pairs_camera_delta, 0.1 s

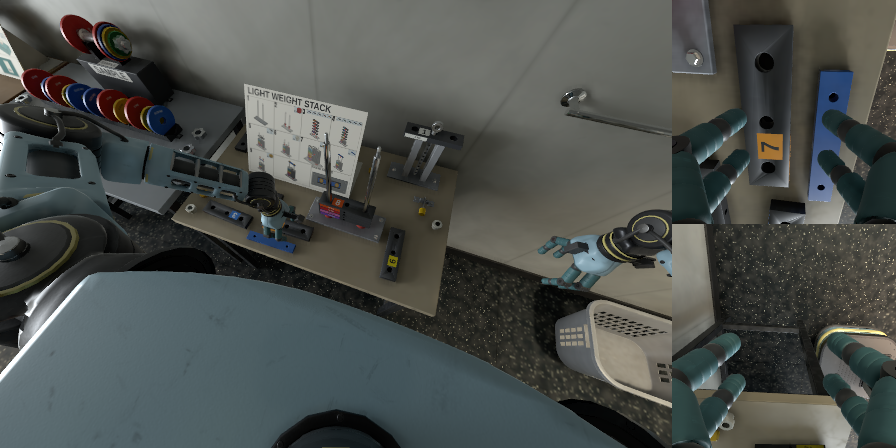R 547 109 563, 0 44 90, -27 86 -43, 64, tips 19 -40 131, 19 40 131, -19 40 131, -19 -41 131. L -171 8 726, 2 39 92, -31 88 -36, 56, tips 18 36 131, 19 -36 131, -19 -36 131, -19 36 131. Base. Camera 716, 0 -44 -90

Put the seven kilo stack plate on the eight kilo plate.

R: position x=+0 y=+0 z=+0 rotation rx=+0.0 ry=-0.1 rz=+0.0 thumb thumb_x=+0 thumb_y=+0 thumb_z=+0 index index_x=+0 index_y=+1 index_z=+0 middle middle_x=+0 middle_y=+1 middle_z=+0 ring ring_x=+0 ring_y=+0 ring_z=+0 | L: position x=-1 y=+1 z=+3 rotation rx=+0.2 ry=+0.0 rz=+0.0 index index_x=+0 index_y=+0 index_z=+0 middle middle_x=+0 middle_y=+0 middle_z=+0 ring ring_x=+0 ring_y=-1 ring_z=+0 | base forward=+0 left=+0 turn_left=+0.0
